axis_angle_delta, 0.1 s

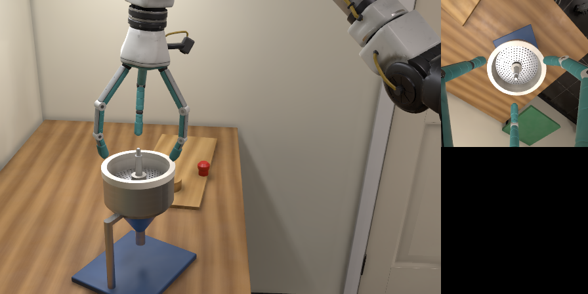R 518 -409 253, 7 -4 -100, 40 92 -1, 115, tips 0 -63 200, 56 32 199, -56 32 200. Base. Camera 849 322 617, -51 -75 -41, -84 55 5

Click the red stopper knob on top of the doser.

position: -2.0 -1.7 1.5; rotation: -0.55 -0.83 -0.12 10.7; gripper: 9.4; thumb: 0.0 1.1 0.0; index: -1.1 -0.6 0.0; middle: 1.0 -0.6 0.0
base: 0.0 0.0 0.0
